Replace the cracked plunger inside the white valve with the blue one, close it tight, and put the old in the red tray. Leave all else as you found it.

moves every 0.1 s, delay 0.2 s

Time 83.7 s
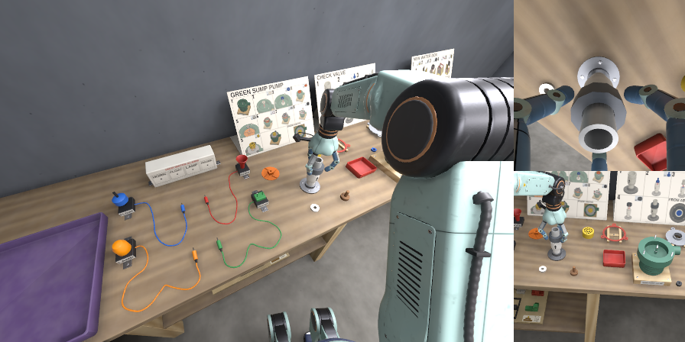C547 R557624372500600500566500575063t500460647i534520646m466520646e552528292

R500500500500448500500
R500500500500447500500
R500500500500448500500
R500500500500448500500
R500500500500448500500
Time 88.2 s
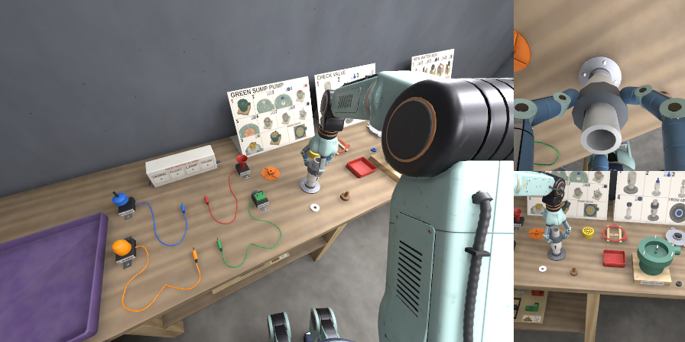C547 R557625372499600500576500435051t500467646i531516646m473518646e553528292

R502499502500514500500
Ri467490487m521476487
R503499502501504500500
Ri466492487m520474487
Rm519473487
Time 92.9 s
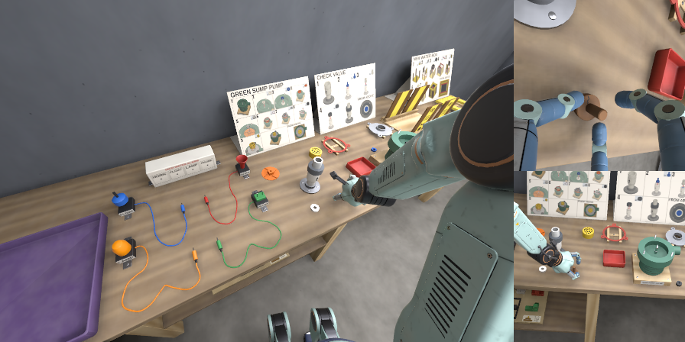C547 R588644355520580556592465516039t500472646i524514646m477513646e559519279

hold
hold
Rt500504500i497498500m504498500
Rt500504500i497498500m504498500
Rt500504500i497498500
Rt500504500i497498500m504498500
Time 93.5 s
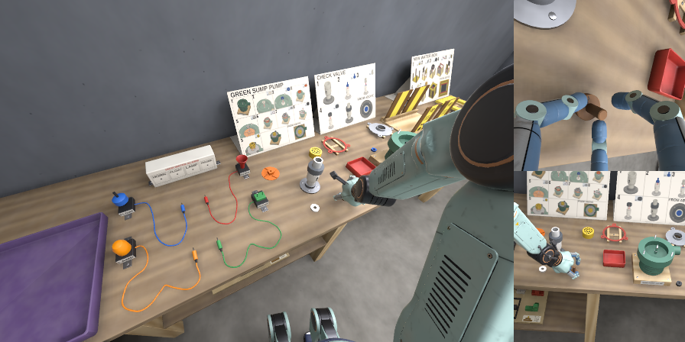C547 R588644356520580556592465516031t500476646i521512646m480512646e559519279

Rt500504500i497498500m504498500
Rt500504500i497498500m504498500
Rt500504500i496498500m504498500
Rt500504500m504498500
Rt500504500i496498500m504498500
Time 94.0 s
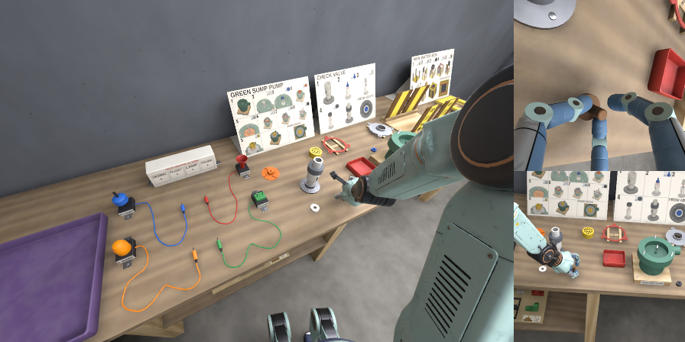C547 R588644356520580556592465516019t500483646i516509646m485509646e559519279

Rt500504500i496498500m504497500
Rt500499500m499500500
Ri498499500
Rt500504498i497498498m505496497
Rt500508497i493496496m510493495
Rm510494495
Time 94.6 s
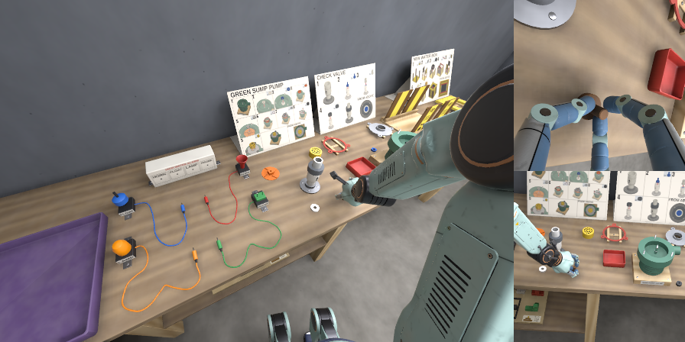C547 R588644356520580556592465516013t500485647i512507647m488508647e559519279

R500497500
R502484502m508494496
R506470506499501500500
R516465518500503499500
R527467532501504498500
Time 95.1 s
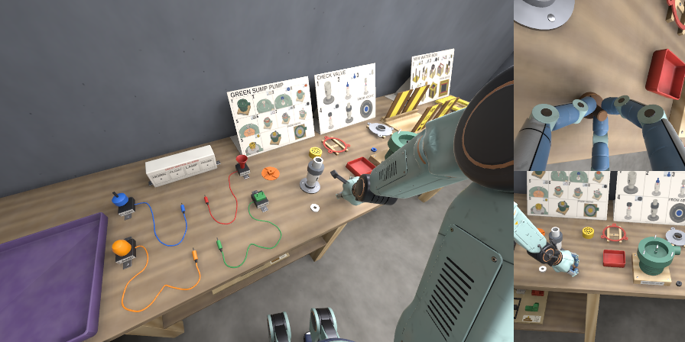C547 R589641356520580556592465516009t500487646i510506645m490508646e559518277

R535482541502505498500t500507497m508493495
R540494545503505498500i494497497
R538500541503504498500m509492494
R534501537503503498500t500508496i492497496m510491494
R527501529503502498500t500509496i492496496
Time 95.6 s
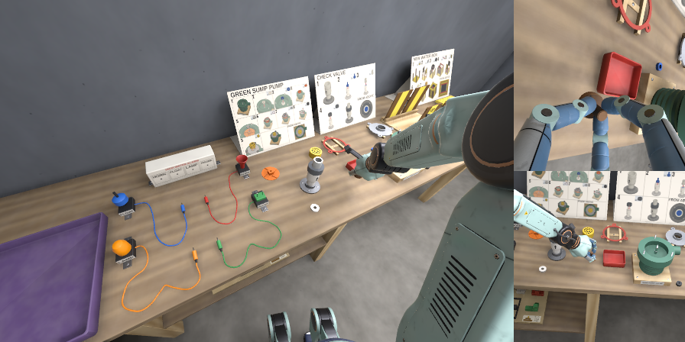C547 R603629373526579556593463509008t500487646i510506645m490507647e562519280

R520501520503501499500
R511500510i493497496m510491493
R504500503
hold
hold
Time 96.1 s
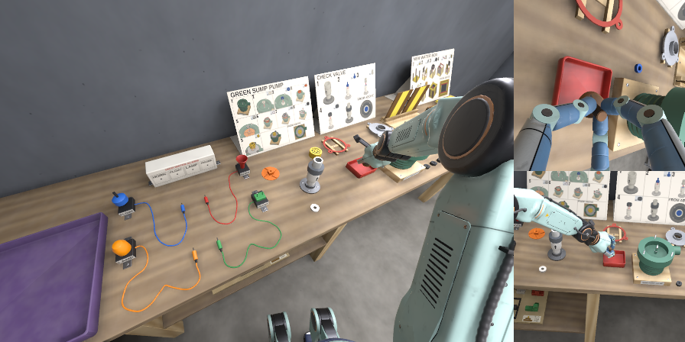C547 R616629386529576558592461504008t500487646i509505645m490507647e568527289

R504506509498501500500
R507513518496501501500
R508517519495500502500
R506516515
R504515511499500501500
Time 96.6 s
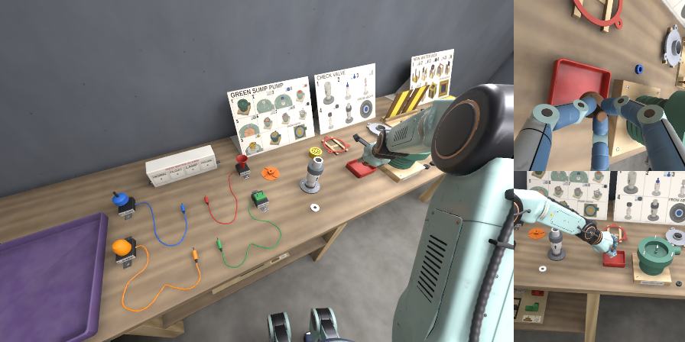C547 R618632390529578556592462505008t500487646i509505645m490507646e570531293

R503516509
R503516507
R503514506t500509495i494498497m510490493
R501508503
R500503501
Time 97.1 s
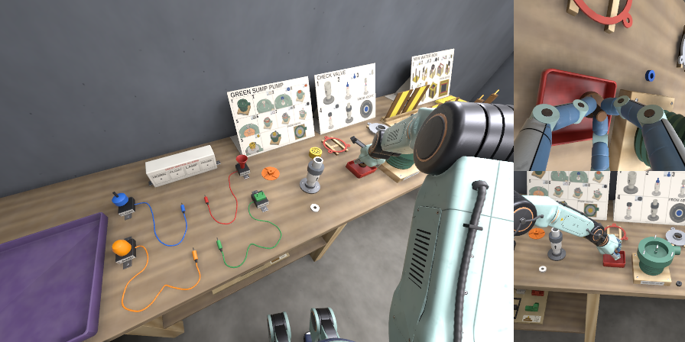C547 R620641396528580553593464506008t500487646i509505645m490507646e573539300

hold
hold
Rt500505498i497499499m505495497
Rt500500501i499500500m501500500
Rt500498500i502501500m498501500
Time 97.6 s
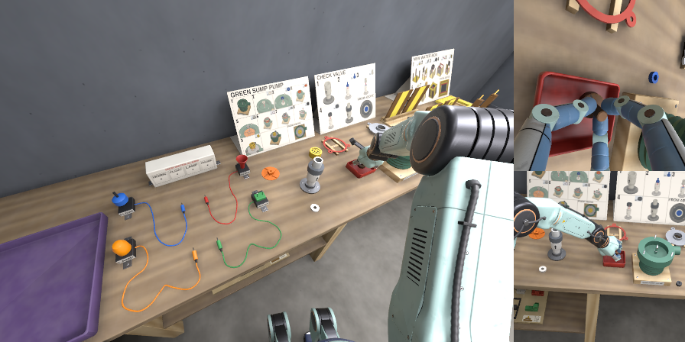C547 R621643397528580553593464506008t500488646i510506645m490507646e573540301

Rt500496500i504502500m496502500
Rt500490499i509505500m490505499
Rt500490500i509505501m490504500
Rt500493500m493503500
Rt500498500
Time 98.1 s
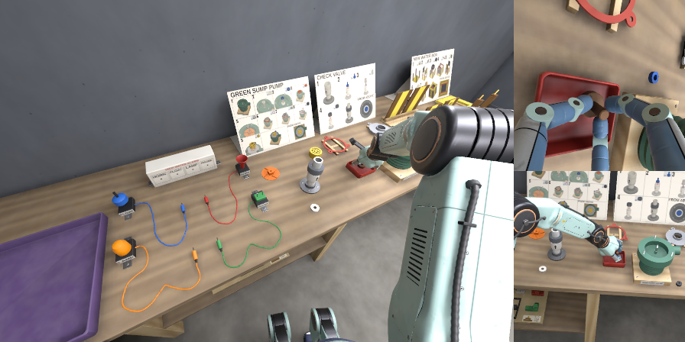C547 R621643397528580553593464506022t500480646i515509646m484511646e573540301

hold
hold
R500492499
R500477498
R497464492
R492455481m500499500
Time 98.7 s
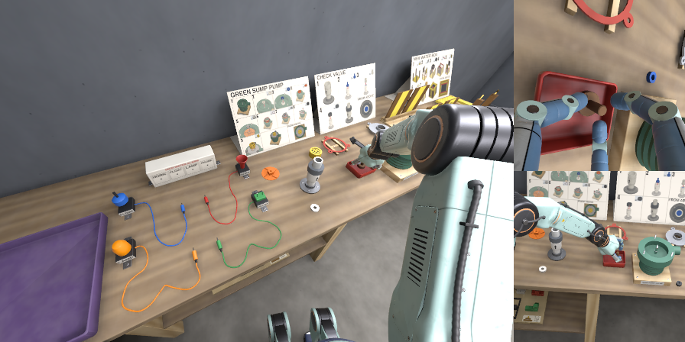C547 R621640397528580553593464506032t500476646i520512646m479513647e573539300

R489453472500501499500
R487453467
R486456467501501500500
R488461470501500500500
R490469475501500499500
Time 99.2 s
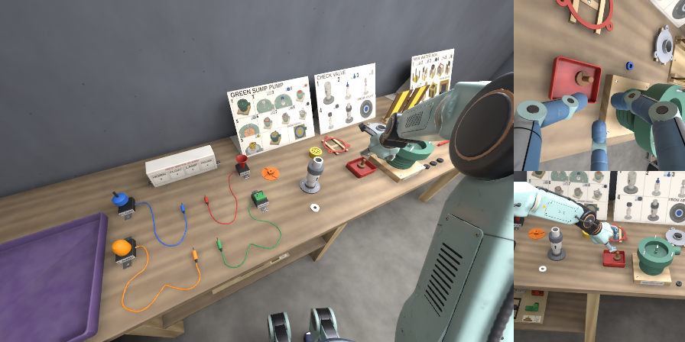C547 R615616384529579554593463505031t500476646i520512646m479512646e566524285

R492476481
R495486489
R499495496
R500499499
hold
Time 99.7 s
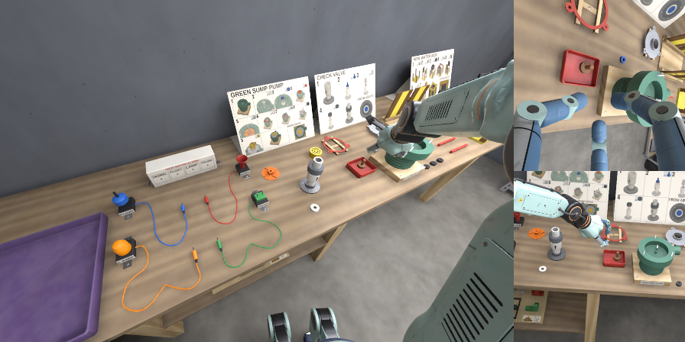C547 R611603374530578555592462504031t500476646i520512646m479512646e560514270

hold
hold
hold
hold
hold
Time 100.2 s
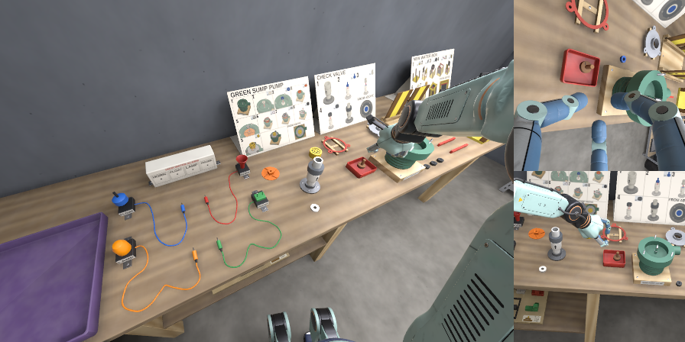C547 R611603374530578555592462504031t500476646i520512646m479512646e559514269

hold
hold
hold
hold
hold
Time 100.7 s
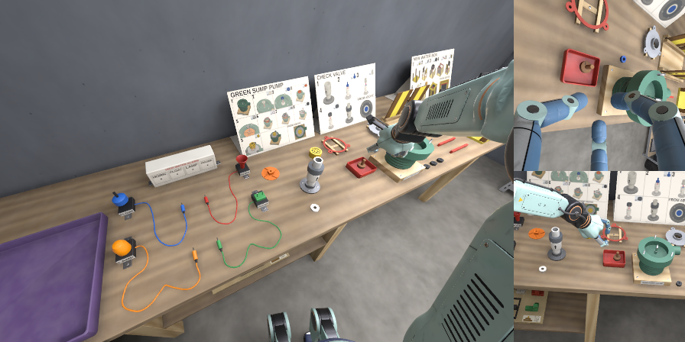C547 R611603374530578555592462504031t500476646i520512646m479512646e559514269

done
